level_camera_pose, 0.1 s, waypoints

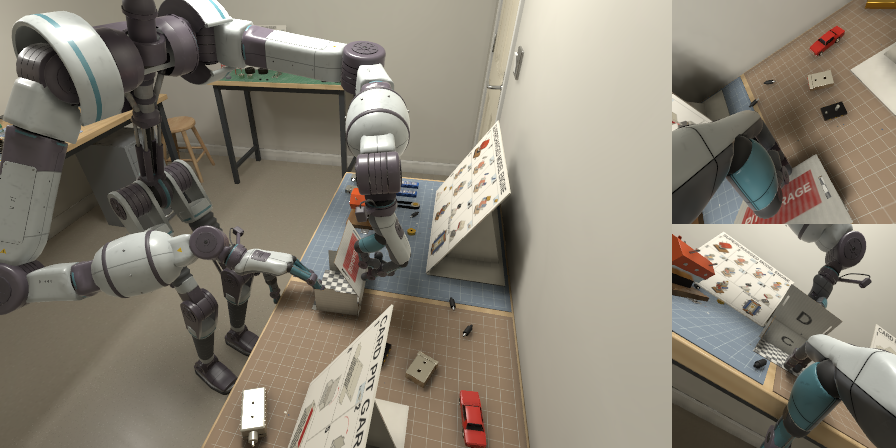R -127 715 700, 44 89 -12, 86 -45 -24, 119, tips 21 -14 152, 30 124 155, 6 130 155. L 45 615 659, -52 85 11, -83 -53 18, 0, tips 30 -54 100, 26 -58 153, 8 -54 93. Base. Camera 702, -3 58 81, 100 4 0
R468679425544589488586455476119t500500500i500500500m500500500 L511654415448585511417447518000t500500500i500500500m500500500 B500500500

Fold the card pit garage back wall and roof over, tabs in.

R468681425540591489587458475106i500488502 L512658415448585511417447518000t500500501i499499500
